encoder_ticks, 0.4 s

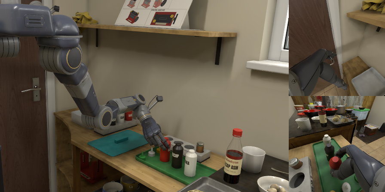R joints -15 41 0 43 -46 -103 159, 558 -263 82, 41 -42 -81, -72 -70 0, 40, tips 16 17 124, 24 72 125, 6 73 125, -10 40 64, -21 39 58. L joints 88 98 -61 111 64 -98 107, 436 458 462, 47 -7 -88, -14 -99 0, 96, tips 15 12 123, 21 -106 124, 4 -106 125, -13 -107 122, -28 -104 102. Torso joints 713. Base. Camera -383 -975 602, 72 65 -25, 68 -73 5
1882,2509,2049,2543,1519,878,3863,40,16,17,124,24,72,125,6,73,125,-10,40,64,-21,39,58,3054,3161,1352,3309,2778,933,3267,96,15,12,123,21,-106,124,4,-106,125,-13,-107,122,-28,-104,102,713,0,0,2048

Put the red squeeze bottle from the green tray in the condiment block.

1881,2511,2049,2545,1520,875,3861,25,16,32,122,23,64,124,6,66,124,-10,40,60,-20,39,55,3054,3162,1352,3309,2778,933,3267,96,15,12,123,21,-106,124,4,-106,125,-13,-107,122,-28,-104,102,713,0,0,2048
